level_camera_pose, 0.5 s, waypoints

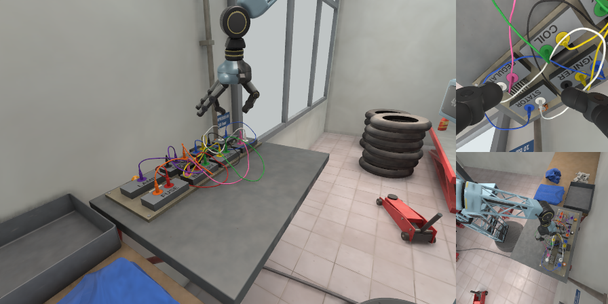R 13 168 786, -4 98 19, -98 -1 -17, 60, tips 0 -43 167, 30 125 157, 0 41 169, -30 125 157. Base. Camera 378, -2 39 92, 100 5 0
R503542446496598519402499483060t500500500i500500500m500500500r500500500 B500500500

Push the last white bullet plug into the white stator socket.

R513543417467586540422499437060i500499501
